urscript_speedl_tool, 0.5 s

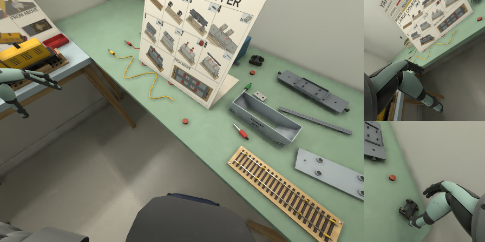R 668 327 158, 0 100 -1, 26 1 97, 66, tips 13 0 104, 18 79 105, 3 79 105. L -384 257 222, 0 100 0, -42 0 -91, 81, tips 13 10 103, 18 -89 104, 3 -90 105. Base. Camera 1200, -5 87 49, 100 6 0

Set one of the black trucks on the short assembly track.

speedl(in_tool([-0.003, 0.007, 0.025, 0.00, 0.00, 0.00]), a=5) # right
rq_move(47) # right
set_thumb([0.000, 0.000, 0.000]) # right
set_index([0.000, 0.000, 0.000]) # right
set_middle([0.000, 0.000, 0.000]) # right
speedl(in_tool([0.000, 0.000, 0.000, 0.00, 0.00, 0.00]), a=5) # left
rq_move(0) # left
set_thumb([0.000, 0.000, 0.000]) # left
set_index([0.000, 0.000, 0.000]) # left
set_middle([0.000, 0.000, 0.000]) # left
set_base([0.000, 0.000, 0.000])
